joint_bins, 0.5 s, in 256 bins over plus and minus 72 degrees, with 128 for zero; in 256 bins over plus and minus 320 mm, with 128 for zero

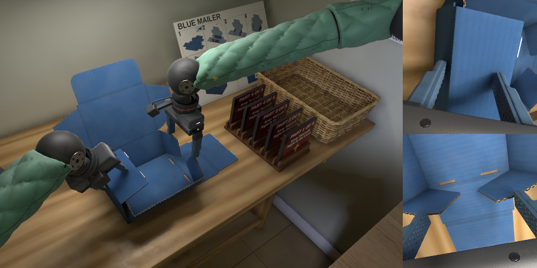R joints 113 36 -124 103 -76 67 -33, 784 -163 110, 0 0 -100, 100 2 0, 104. L joints 75 43 -78 109 83 -63 62, 778 49 101, 19 -50 -85, -8 -87 49, 58. Torso joints 599. Base. Camera 242 228 751, 57 -48 -67, -59 -80 7

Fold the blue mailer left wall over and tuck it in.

126 128 127 128 126 126 129 156 128 128 128 128 128 128 128 134 128 128 128 128
